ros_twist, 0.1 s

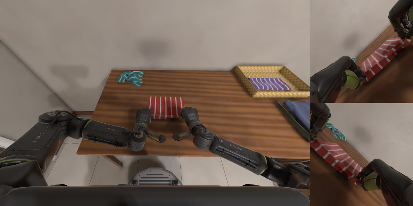R 442 -164 794, 49 -1 -87, 86 14 49, 0, tips 16 39 125, 23 51 126, 4 50 125, -13 47 122, -28 49 109. L 436 37 796, 49 -1 -87, -86 17 -49, 0, tips 12 -40 124, 20 -46 124, 4 -50 127, -13 -47 121, -28 -49 109. Base. Head 0 52. Camera 97 -1 1354, 62 0 -79, 0 -100 0

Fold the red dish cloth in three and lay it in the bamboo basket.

right_twist: {linear: {x: -0.006, y: -0.003, z: -0.002}, angular: {x: 0.00, y: 0.00, z: 0.00}}
right_gripper: {position: 0.000}
right_thumb: {thumb_x: -0.005, thumb_y: -0.098, thumb_z: 0.030}
right_index: {index_x: 0.008, index_y: 0.080, index_z: 0.025}
right_middle: {middle_x: -0.002, middle_y: 0.058, middle_z: 0.011}
right_ring: {ring_x: 0.000, ring_y: 0.035, ring_z: -0.005}
right_little: {little_x: -0.005, little_y: 0.040, little_z: 0.005}
left_twist: {linear: {x: -0.001, y: 0.004, z: -0.003}, angular: {x: 0.00, y: 0.00, z: 0.00}}
left_gripper: {position: 0.000}
left_thumb: {thumb_x: -0.005, thumb_y: 0.088, thumb_z: 0.028}
left_index: {index_x: 0.008, index_y: -0.078, index_z: 0.022}
left_middle: {middle_x: -0.004, middle_y: -0.070, middle_z: 0.011}
left_ring: {ring_x: 0.000, ring_y: -0.045, ring_z: 0.005}
left_little: {little_x: -0.012, little_y: -0.047, little_z: 0.000}
cmd_vel: {linear: {x: 0.000, y: 0.000}, angular: {z: 0.00}}
head: {pan: 0.00, tilt: 0.00}
